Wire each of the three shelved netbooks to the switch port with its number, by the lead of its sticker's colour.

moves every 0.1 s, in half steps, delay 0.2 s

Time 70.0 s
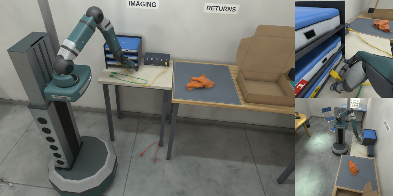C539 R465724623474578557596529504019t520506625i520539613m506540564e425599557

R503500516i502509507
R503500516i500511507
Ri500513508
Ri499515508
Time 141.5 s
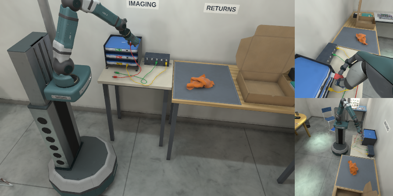C539 R478672611480577561591537484006t515521625i521544618m505540564e411575530

R559578509501508501500
R555580513501508501500
R548584517501506501500
R541586521501504501500
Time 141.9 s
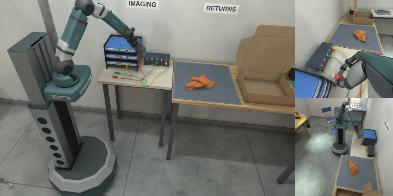C539 R492691613483576563589539477006t515521625i521544618m505540564e424585539

R535586527503504500500
R531586531
R527584538503502500500
R524580544
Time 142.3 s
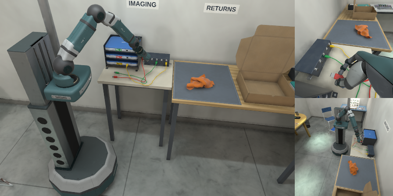C539 R499707618484575564588540475006t515521625i521544618m505540564e434598548

R518566552501500501500
R512552558501498501500
R510530555503496500500
R507514547501496499500
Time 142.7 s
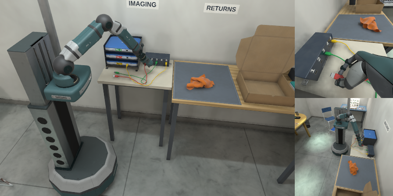C539 R504722628483574565588541476006t515521625i521544618m505540564e440613556

R505502534501496499500
R503500523
R501498513
R500498508
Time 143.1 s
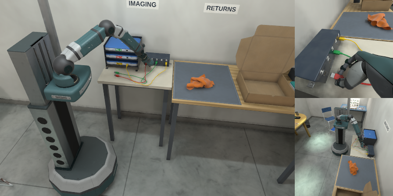C539 R505725637482574565589541478006t515521625i521544618m505540564e440619560

R500498506
hold
hold
R500500500
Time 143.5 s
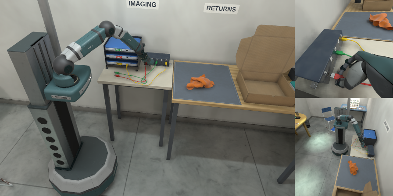C539 R505725639481574565589541479006t515521625i521544618m505540564e440620560

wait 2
R500498503500498500500
R501496507
R500498508
R501500507
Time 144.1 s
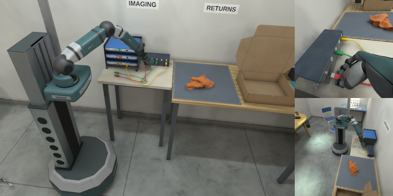C539 R505725640481574565589541479006t515521625i521544618m505540564e440620560

R501500507
hold
R500500506
R501500507
